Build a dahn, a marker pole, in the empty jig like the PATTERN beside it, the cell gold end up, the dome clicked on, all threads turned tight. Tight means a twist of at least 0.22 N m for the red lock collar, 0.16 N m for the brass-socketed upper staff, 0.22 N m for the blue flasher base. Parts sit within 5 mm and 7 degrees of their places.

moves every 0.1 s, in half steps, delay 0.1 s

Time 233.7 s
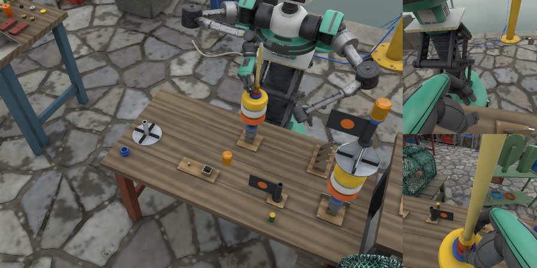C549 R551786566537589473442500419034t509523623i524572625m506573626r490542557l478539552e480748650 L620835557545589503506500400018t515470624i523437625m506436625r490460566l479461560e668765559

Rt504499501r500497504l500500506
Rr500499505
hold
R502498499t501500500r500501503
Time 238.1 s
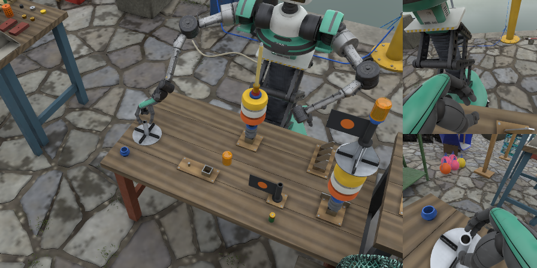C549 R417858581492590457402500519033t515522624i524571626m506570626r490540566l479539560e476774664 L620835557545589503506500400018t515470624i523437625m506436625r490460566l479461560e668765559

Rt500504500i500495500m500494500
Rt500504500i500495500m500494500
Rt500504500i500495500m500494500
Rt500505500i500494500m500500499
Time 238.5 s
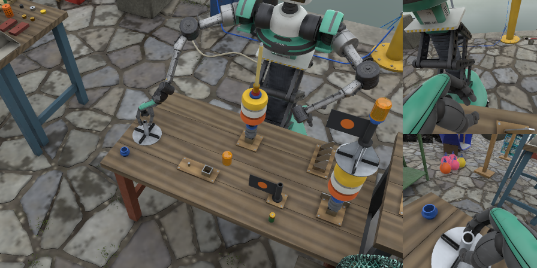C549 R417858580492590457402500519024t515526624i524565626m507564626r490540566l479539560e476774664 L620835557545589503506500400018t515470624i523437625m506436625r490460566l479461560e668765559

Rt500501500i500494500
Rt500502500i500499500m500497499
Rt501508498i499496498m500493499r500500499l500500499
Rt501514496i499494497m499491497r500500497l500500497
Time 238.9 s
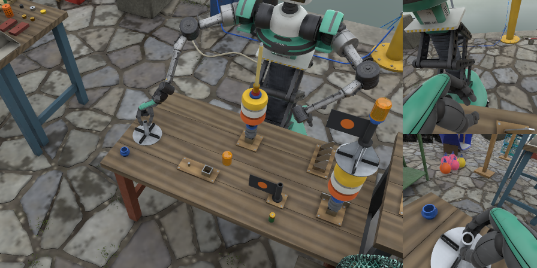C549 R417858580492590457402500519020t515527625i524562626m507563625r490540566l479539560e476774664 L620835557545589503506500400018t515470624i523437625m506436625r490460566l479461560e668765559

Rm499493497l501500497
Rt501514496i499493498m499493497r500500497
Rm500493498r500500497l501501497
hold
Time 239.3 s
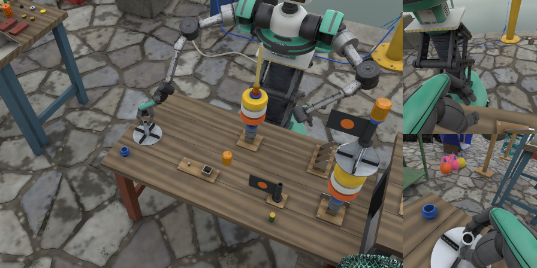C549 R417858580492590457402500519018t515529624i524561625m506561625r490540563l479539557e476774664 L620835557545589503506500400018t515470624i523437625m506436625r490460566l479461560e668765559

Rt501514496r500500497
Rm500492497r500501497l500500498
Rt501515496l500500498
Ri498493498r500501497l500500498
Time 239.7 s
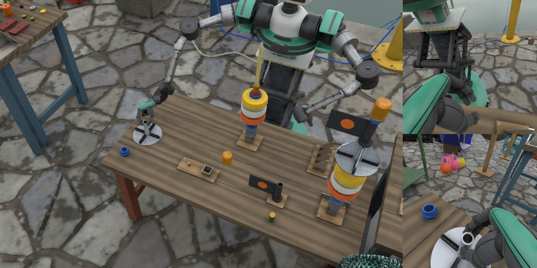C549 R417858580492590457402500519018t515529624i524561625m507561626r490541558l479540553e476774664 L620835557545589503506500400018t515470624i523437625m506436625r490460566l479461560e668765559

Rl500501498
R498498501t501516496i499492498m499491497r500501498
Rt501516495
Rt502517495r499501499l500501499
hold
Rt502518495i498492497m500491496r499502499
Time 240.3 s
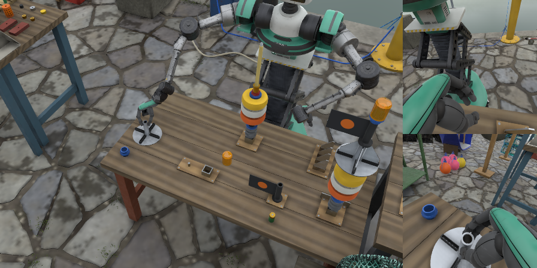C549 R417858580492590457402500519017t515528624i524560626m506560626r490542556l478542551e476774664 L620835557545589503506500400018t515470624i523437625m506436625r490460566l479461560e668765559

R500494500
R500474500r500501500
R504446498500498500500t502519494
R516420492500492500500
R531402487500486500500
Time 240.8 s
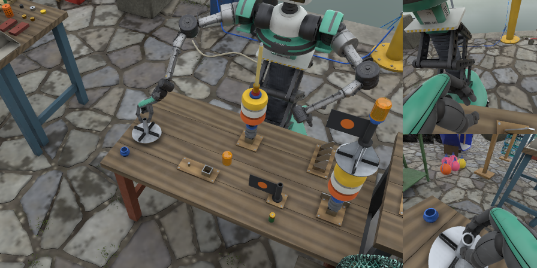C549 R417851580492590458402500518017t515528624i524560625m506560626r490543556l478542551e475772666 L620835557545589503506500400018t515470624i523437625m506436625r490460566l479461560e668765559

R547394482500480500500e491458540
R555392480500476500500e493460541
R557392481499472498500e496466538
R558392483499470498500
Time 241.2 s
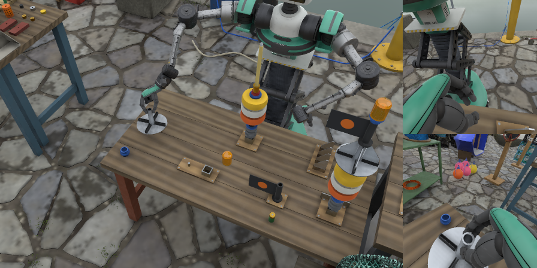C549 R428829576499590457400500502017t515528624i524561625m506560626r490543556l478542551e474764675 L620835557545589503506500400018t515470624i523437625m506436625r490460566l479461560e668765559

R561390484500470500500
R561392484500470500500
R562392485499470498500
R563394487499470498500
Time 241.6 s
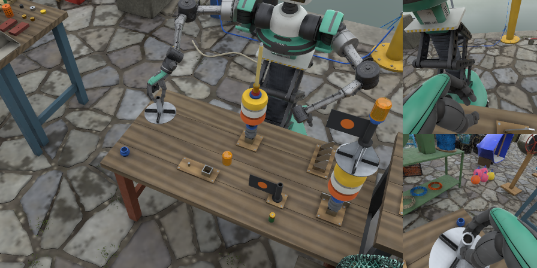C549 R441806573508590457402500481017t515528624i524561625m506560626r490543556l478542551e474759682 L620835557545589503506500400018t515470624i523437625m506436625r490460566l479461560e668765559

R565394488500468500500
R567394492500466500500
R568396493499466498500e500474500
R568398493499468498500e502472495
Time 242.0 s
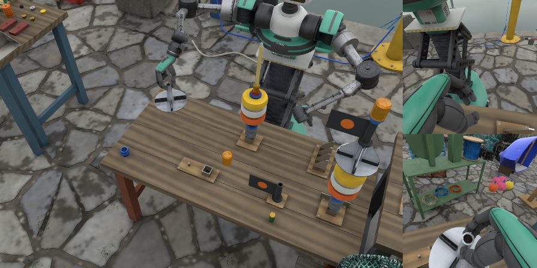C549 R457781570520590461411500455017t515529624i524561625m506560626r490543556l478542551e474753684 L620835557545589503506500400018t515470624i523437625m506436625r490460566l479461560e668765559

R569398495500468500500e501476488
R570398497500466500500t501518495m499490495e503476483
R570398497499466498500e503472479
R572398496499468498500e505468473
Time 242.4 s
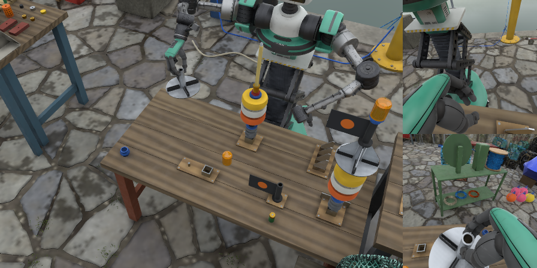C549 R473760569529590467424500435017t515528624i524561625m506560625r490543556l478542551e474748681 L620835557545589503506500400018t515470624i523437625m506436625r490460566l479461560e668765559

R572400498500468500500e506466466
R573402500500468500500e507466465
R576400501499468498500e511460463
R576404501499468498500e514460460
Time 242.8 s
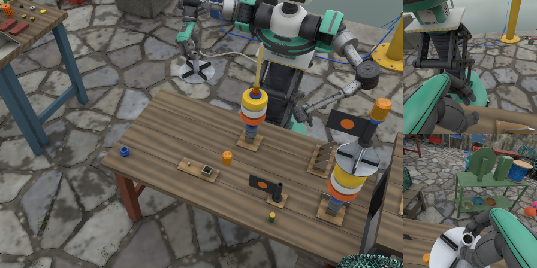C549 R487741569535590474440500420017t515528625i524560625m506560625r490543556l478542551e476742676 L620835557545589503506500400018t515470624i523437625m506436625r490460566l479461560e668765559

R576404501500470500500e518456455
R576404501500470500500e524452453
R578402500500470500500
R578406500500472500500
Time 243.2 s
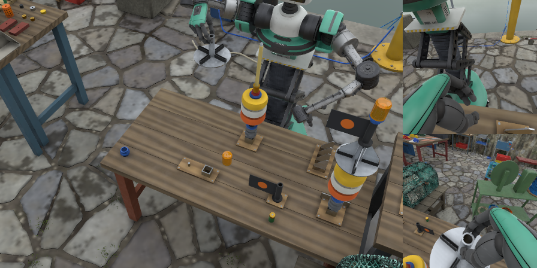C549 R506718570540590484462500407017t515528625i524560625m506560625r490543556l478542551e481730664 L620835557545589503506500400018t515470624i523437625m506436625r490460566l479461560e668765559

R574410502500474500500
R567418501499476498500
R552436501499482498500
R537456502500488500500
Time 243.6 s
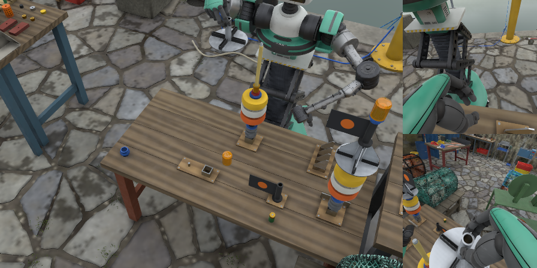C549 R520701570543590491479500402017t515528625i524560625m506560625r490543556l478542551e490720654 L620835557545589503506500400018t515470624i523437625m506436625r490460566l479461560e668765559

R519476502
hold
hold
hold
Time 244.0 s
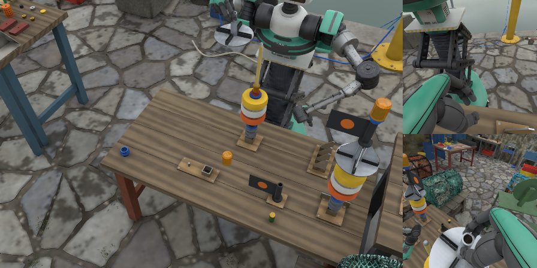C549 R523698570543590492481500402017t515528625i524560625m506560625r490543556l478542551e492719652 L620835557545589503506500400018t515470624i523437625m506436625r490460566l479461560e668765559

hold
R522500496500498500500e504494500
R545500491e511490495
R556500492499498503500e512490492
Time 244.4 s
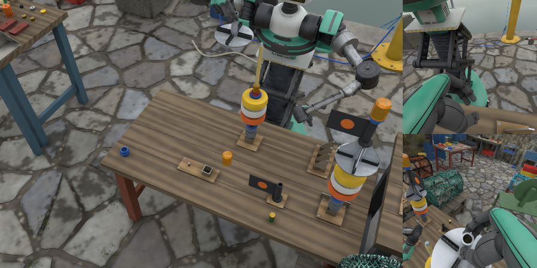C549 R527699569543590492482500402017t515528625i524560625m506560625r490543556l478542551e493718652 L620835557545589503506500400018t515470624i523437625m506436625r490460566l479461560e668765559

R558502492499498503500e513492489
R560502491499498503500
R557504490501498502500
R558502492499496503500
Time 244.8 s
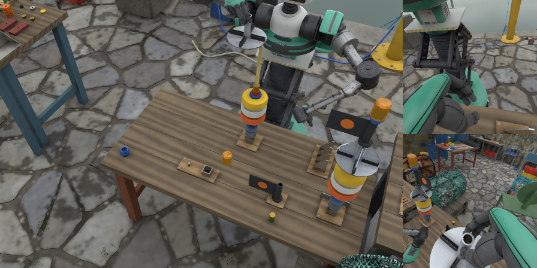C549 R538700567541591493483500401017t515528625i524560625m506560625r490543556l478542551e495716649 L620835557545589503506500400018t515470624i523437625m506436625r490460566l479461560e668765559

R556502492
R550504493498498501500
R541508493
R522514496500498500500
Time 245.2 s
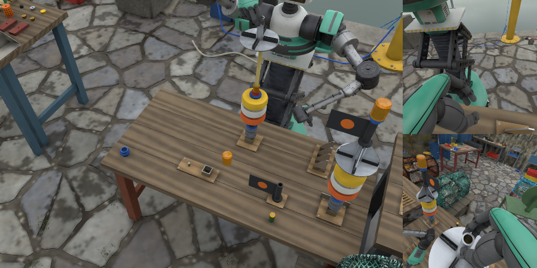C549 R550701565540591493485499401017t515528625i524560625m506560625r490543556l478542551e499715645 L620835557545589503506500400018t515470624i523437625m506436625r490460566l479461560e668765559

R509520500e494504505
R501524502500500500500
R499530503
R498550501
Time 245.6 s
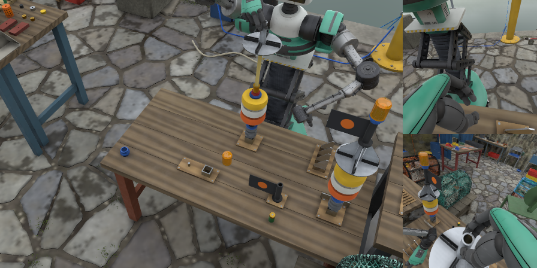C549 R551707565540591493486499401017t515528625i524560625m506560625r490543556l478542551e496717646 L620835557545589503506500400018t515470624i523437625m506436625r490460566l479461560e668765559

R500572500
R500588500
R498596501e463540520
R499600503e466540521
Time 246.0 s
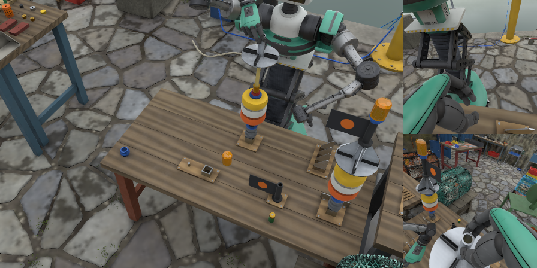C549 R551723565540591493486499401017t515528625i524560625m506560625r490543556l478542551e491723648 L620835557545589503506500400018t515470624i523437625m506436625r490460566l479461560e668765559

R501602502e471538519
R501602502
R500598500
R500584500
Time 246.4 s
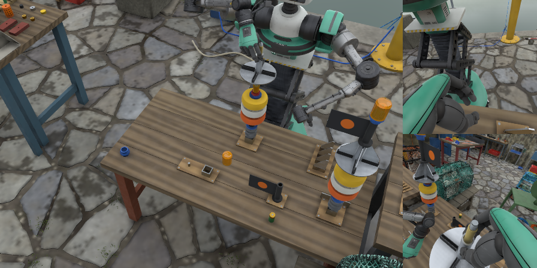C549 R551745565540591493486499401017t515528625i524560625m506560625r490543556l478542551e484732652 L620835557545589503506500400018t515470624i523437625m506436625r490460566l479461560e668765559

R501566502
R501546502
R501532502t501514496i499494498m500493497e495508507
R500516500t500505499i500498499m500497499
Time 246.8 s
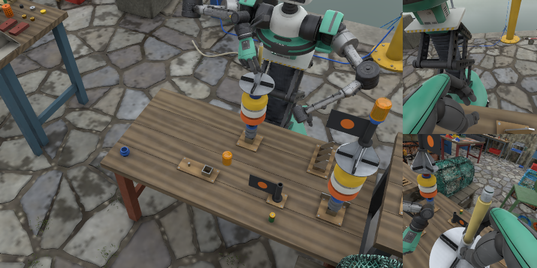C549 R552760565540591493486499401017t515528625i524560625m506560625r490543556l478542551e481738654 L620835557545589503506500400018t515470624i523437625m506436625r490460566l479461560e668765559

R500502500t500499500i500501500m500501500
R500498500t500499500i500501500m500501500
Rt500498500i500502500m500502500
Rt500498500i500502500m500502500
Rt500495500i500507500m500508500r500499501l500499501
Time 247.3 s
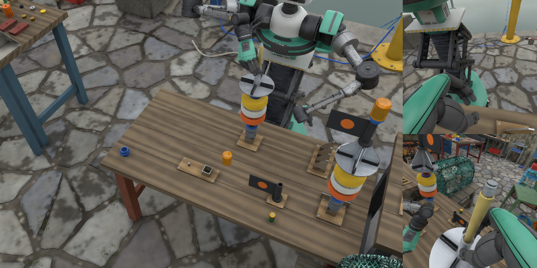C549 R551760565540591493486499401022t515525625i524563625m506563625r490543556l478542551e481738654 L620835557545589503506500400018t515470624i523437625m506436625r490460566l479461560e668765559

Rt500494500i500509500m500509500r500499502
Rt500497500r500498506l501498505
Rr500499504l501499503
R496498502m500502500l501499506 L502500499500502500500
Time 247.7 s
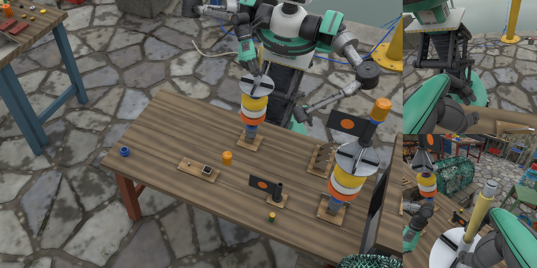C549 R551760565540591493486499401035t515521625i524571625m506571625r490541560l478540554e481738654 L620835557545589503506500400018t515470624i523437625m506436625r490460566l479461560e668765559

R478486504t500496500i500505500m500505500r500498503 L513506496500508500500
R453478508t500499500i500502500m500502500r500498504l500499504 L526514489500514500500
R429488510501502502500t500494500i500506500m500506500l500500502 L541520484500522500500
R414506511501502506500t500493500i500506500m500507500r500500502 L554526478500530500500
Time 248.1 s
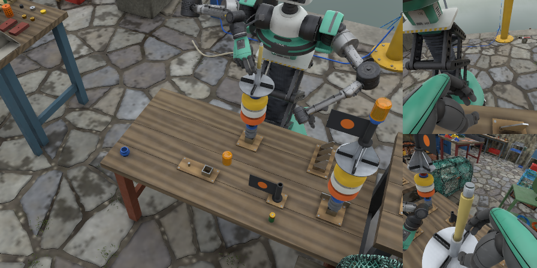C549 R545757566540591493485499401041t515519625i524575625m506575626r490539564l478539559e479739657 L624837555545589499498500400018t515470624i523437625m506436625r490460566l479461560e669766560

R405532511503504510500r500501501e483522551 L567532474500536500500e520500508
R401554511503506512500r500501501e484526554 L573536471500540500500e522498509
R399564512502506513500r500501501e485530552 L566532475500538500500
R397568513502506513500e490532547 L555528480499532498500
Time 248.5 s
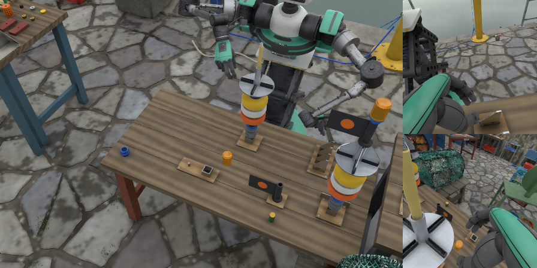C549 R524766568533594493482499402053t515513625i524581625m506581626r490540565l478539559e476744667 L638845549543589487471500404018t515470624i523437625m506436625r490460566l479461560e674766562

R397564513503508514500 L539520485499522498500
R396566511504508513500 L528512489500514500500
R398564510503506512500 L514504493500508500500
R399564512503506512500
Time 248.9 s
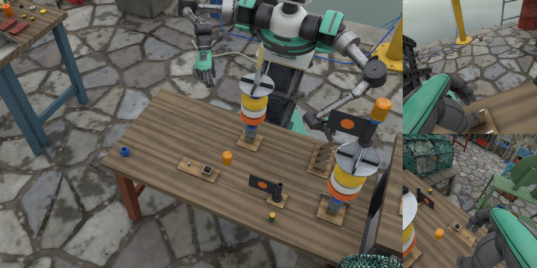C549 R501780571524597494477500403054t515512625i524581625m506582626r490540566l478539559e474751677 L646848545541589481457500410018t515470624i523437625m506436625r490460566l479461560e678767563

R397564513503508514500
R398566510503508514500
R398566510504506513500e500510513
R399564512503506512500e501506511
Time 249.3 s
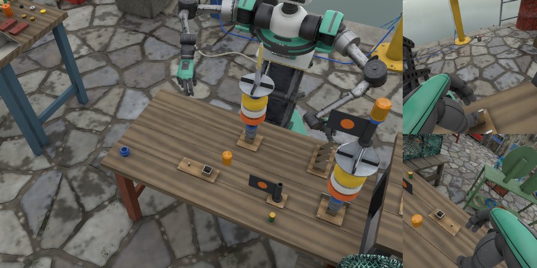C549 R475797573514599496472500404054t515512625i524581625m506582626r490540566l478539559e474756683 L646848545541589480456500410018t515470624i523437625m506436625r490460566l479461560e678767563

R399564512503508512500 L500500500
R399566512504508513500
R404564509504506513500
R412556507503506512500
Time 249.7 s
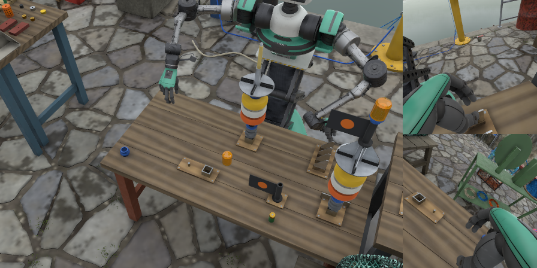C549 R456809576506600498468500405054t515512625i524581625m506582626r490540566l478539559e474758683 L646849545541589480456500410018t515470624i523437625m506436625r490460566l479461560e678766563

R432542507502504508500
R453528505501504506500
R477512502
R494502501
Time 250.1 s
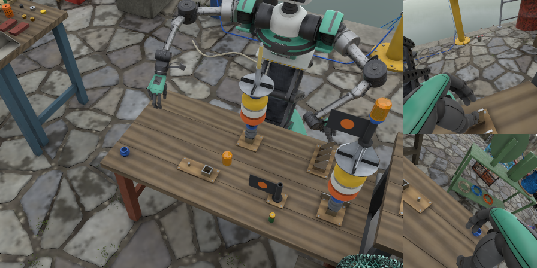C549 R442818577501600500465500406054t515512625i524581625m506582626r490540566l478539559e474760680 L646849545541589480456500410018t515470624i523437625m506436625r490460566l479461560e678766563

hold
hold
L499522498
L497544495t500497500i500501500m500503500
L497556495t500495500i500504500m500505500
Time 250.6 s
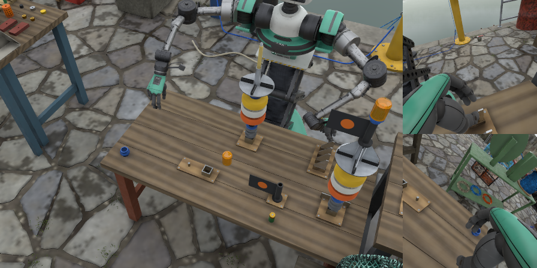C549 R442818577500600500465500406054t515512625i524581625m506582626r490540566l478539559e474760680 L646850545541589480456500410018t515470624i523437625m506436625r490460566l479461560e677767563

L500554496
L500546500t500496500i500504500m500505500
L501534502t500496500i500504500m500505500
L500518500t500496500i500504500m500505500
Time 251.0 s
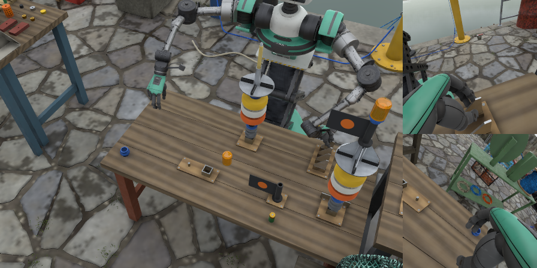C549 R442818577500600500465500406054t515512625i524581625m506582626r490540566l478539559e473760680 L646862544541589481456501410008t515465624i524441625m506441625r490460566l479461560e672772562

Lt500496500i500504500m500505500
Lt500496500i500504500m500500499
Lt500496500i500499500m500500499
Lt500498499i500501499m500503498
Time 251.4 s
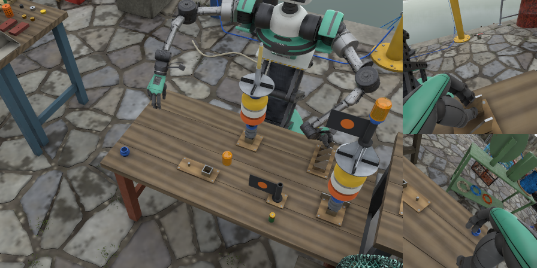C549 R442817577500600500465500406054t515512625i524581625m506582626r490540566l478539559e474760680 L646864545541589480456500410001t515461624i524445626m506445626r490460566l479461560e672774562

L500500500t501493497i499504498m500507498r500500498l500500499
Lt501489495i498508497m499510496r500500497l501500497
Lt501488495
Lr500500497
Lr500500497l500500498
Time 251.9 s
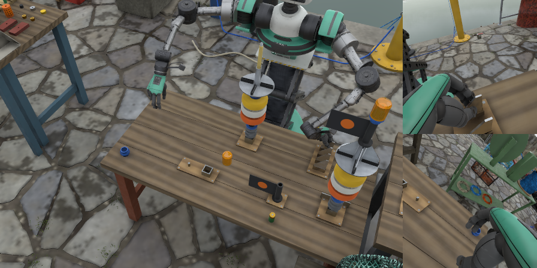C549 R442818577500600500465500406054t515512625i524581625m506582626r490540566l478539559e474760680 L646864545541589480456500410000t515459624i523445625m506445625r490460563l479461557e672774562

Ll500500498
R500500500 Lr500500497l500500498
L500494500r500500497l501499498
L500474500
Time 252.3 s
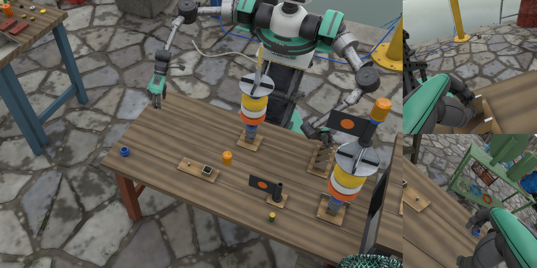C549 R442818577500600500465500406054t515512625i524581625m506582626r490540566l478539559e474760680 L646864545541589480456500410000t515459623i523445625m506445625r490460560l479461555e672774562

L496448500500498500500r500499498l500499498
L483432506500486500500e511470499
L468426511500470500500e503472496
L452424517500456500500m500507497r499499499l500499499e498478496
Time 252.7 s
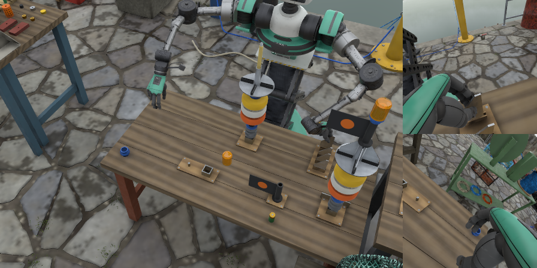C549 R442818577500600500465500406054t515512625i524581625m506582626r490540566l478539559e473760680 L642851546542589485466500406000t515459624i523446625m506446625r491459558l479459552e674768562

L445424520500448500500e496482495
L443422521500444500500
L446420522500442500500r500499499l500499499
L451418522500442500500
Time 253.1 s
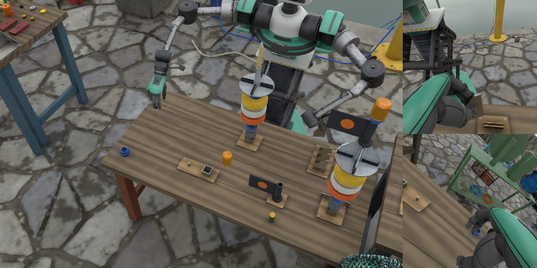C549 R442818577500600500465500406054t515512625i524581625m506582626r490540566l478539559e473760680 L630834551545589502506500400000t515459624i523446625m507446625r490458557l478458552e675764562

L452418521500442500500
L456420519500442500500
L459420520500442500500e523474511
L461418521501442502500e533472517
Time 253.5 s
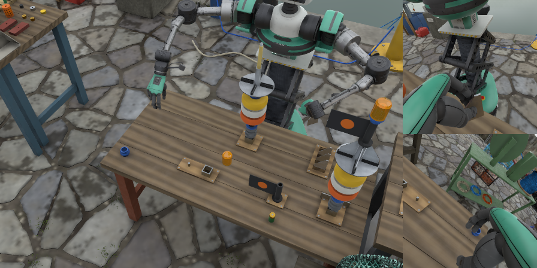C549 R442818577500600500465500406054t515512625i524581625m506582626r490540566l478539559e473760680 L621818555541589519543499410000t515459624i523446625m507446625r490458556l478458551e678761563

L461418521501442502500
L463420520500442500500
L464420518500442500500
L466422517500442500500
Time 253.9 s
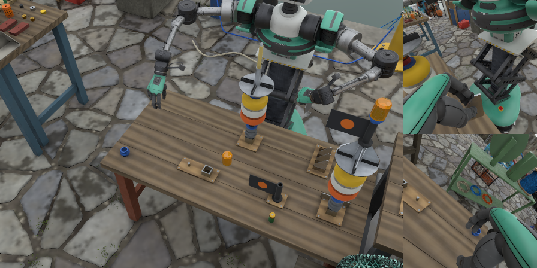C549 R442818577500600500465500406054t515512625i524581625m506582626r490540566l478539559e473760680 L612800560529589534577500436000t515459624i523446625m507446625r490458556l478458551e685756567

L467424518501442502500
L466426517501444502500
L466426517500444500500e530480525
L465430515500442500500
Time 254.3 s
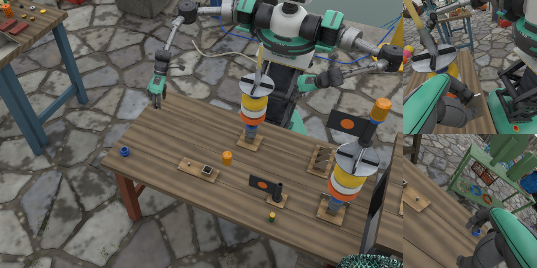C549 R442818577500600500465500406054t515512625i524581625m506582626r490540566l478539559e473760680 L604783563512589543596500473000t515459624i523446625m507446625r490458556l478458551e693753573

L464432513500442500500
L465434510500442500500
L464438509501442502500
L461444506501440502500
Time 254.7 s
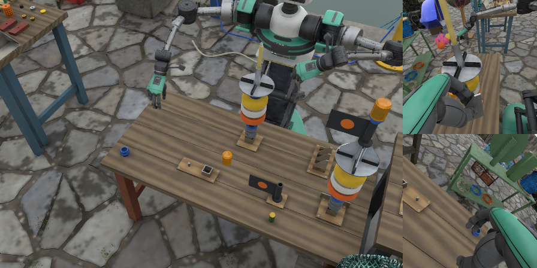C549 R442818577500600500465500406054t515512625i524581625m506582626r490540566l478539559e473760680 L596768566493589544599500516000t515459624i523446625m507446625r490458556l478458551e697750578

L457450503500442500500
L452456501500442500500
L447464497500442500500e482464491
L444474490500442500500e471456485
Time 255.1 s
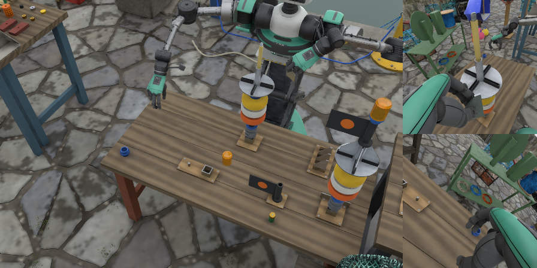C549 R442818577500600500465500406054t515512625i524581625m506582626r490540566l478539559e473760680 L585758566475589537583500556000t515459624i523446625m507446625r490458556l478458551e697746578

L438486483499442503500e459456480
L436502478499448503500e451456477
L438514477500456500500
L449518478500468500500
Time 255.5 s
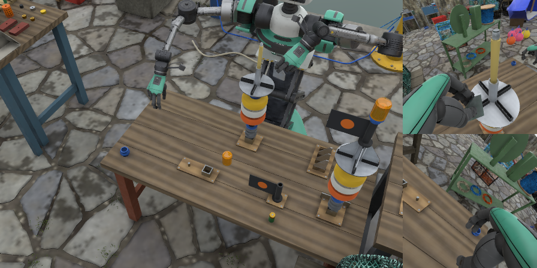C549 R442818577500600500465500406054t515512625i524581625m506582626r490540566l478539559e473760680 L571756562462589525555500583000t515459624i523446625m507446625r490458556l478458551e689737574

L463520483500478500500
L481512489
L496504495500496500500
hold
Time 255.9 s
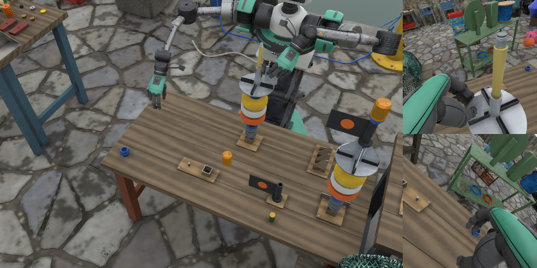C549 R442818577500600500465500406054t515512625i524581625m506582626r490540566l478539559e473760680 L564760559459589520544500590000t515459624i523446625m507446625r490458556l478458551e680732570

hold
L492498511493496504500
L482496518487494506500
L481502516489494505500
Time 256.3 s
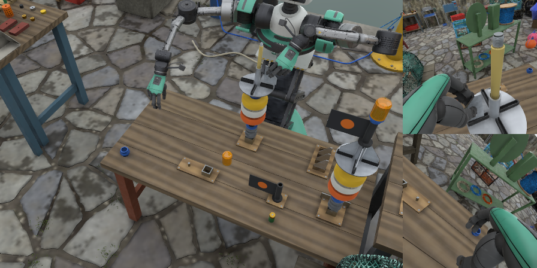C549 R442818577500600500465500406054t515512625i524581625m506582626r490540566l478539559e473760680 L563759560457589515541505591000t515459624i523446625m507446625r490458556l478458551e679731570

L487512511493496504500
L494520505
L498522501498500501500
L500524500i500505499r500499500
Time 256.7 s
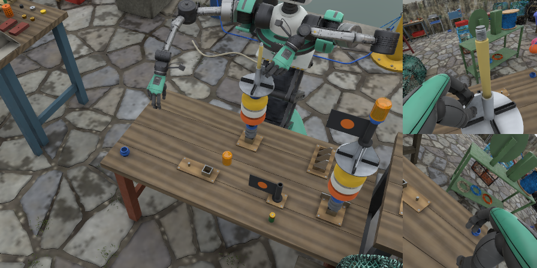C549 R442818577500600500465500406054t515512625i524581625m506582626r490540566l478539559e473760680 L561762562455589511540508591000t515459624i523446625m507446625r490458556l478458551e677730570

L501524502e503502501
L501514502
L500504500
L500500500
